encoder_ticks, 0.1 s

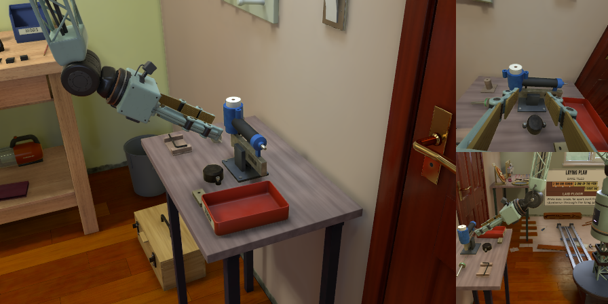R joints -34 54 113 -132 49 -11, 895 361 147, 84 -11 -53, -13 -99 0, 75. Torso joints 164. Base. Camera 538 -681 672, 32 81 -48, 92 -38 -3
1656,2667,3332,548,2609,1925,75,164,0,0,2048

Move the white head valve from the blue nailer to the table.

1636,2637,3272,714,2566,1800,54,164,0,0,2048
